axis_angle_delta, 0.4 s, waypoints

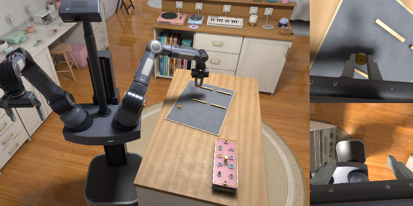R 395 -203 1285, 0 0 -100, 0 -100 0, 110. L -231 629 974, -1 0 -100, -3 100 0, 23. Base. Camera 1144 317 1983, -76 1 -65, 2 100 -1

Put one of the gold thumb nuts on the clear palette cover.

right position: 0.0 0.0 0.0; rotation: 0.94 0.34 0.00 0.1
left position: 16.4 2.6 1.4; rotation: 0.00 -0.04 1.00 5.4; gripper: 0.0
base: 0.0 0.0 0.0
